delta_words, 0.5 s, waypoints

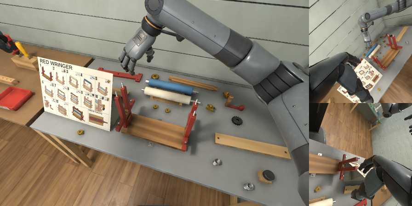R -54 338 463, -5 92 39, -80 19 -57, 65, tips 16 6 124, 27 87 125, 6 87 124, -16 88 121. L -350 162 243, 1 100 1, -57 1 -82, 96, tips 17 13 122, 29 -106 123, 6 -107 125, -18 -107 121. Base. Head 0 50. Camera 687, 0 77 64, 100 0 0

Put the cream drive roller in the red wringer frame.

R right 124 near 50 tipnear 14 ccw 22 tipright 6 close 1t500500500i500500500r500500500 L right 0 B500500500
